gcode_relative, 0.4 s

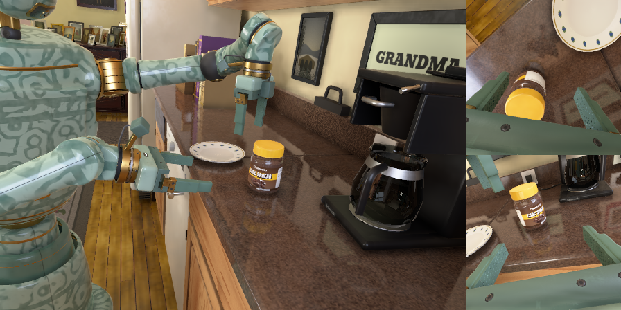R 574 179 76, 42 88 -21, 90 -43 -2, 110. L 554 375 143, -1 0 -100, -17 99 0, 95. Camera 980 -222 344, -57 73 -36, 76 64 10

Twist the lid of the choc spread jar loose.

T1 G91 G1 X3.7 Y2.3 Z-3.4
T2 G91 G1 X51.0 Y-1.1 Z11.4 A0.0 B-0.5 C-34.1 S95.0
